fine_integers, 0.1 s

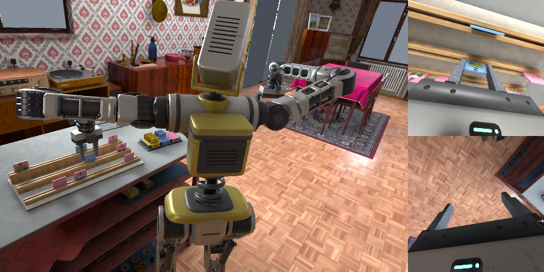R 350 -356 270, 0 0 -100, 0 100 0, 110. L 288 453 70, 0 1 -100, 60 -80 0, 47. Base. Camera -728 207 684, 87 -21 -44, -19 -98 10
34980,-35598,27027,-18,-31413,3,11000,28788,45309,6961,-29776,-9878,-57,4734,0,0,0

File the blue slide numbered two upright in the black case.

34977,-35604,27030,-18,-31413,2,11000,28878,45190,9403,-29757,-9940,-77,4252,-1,-1,2
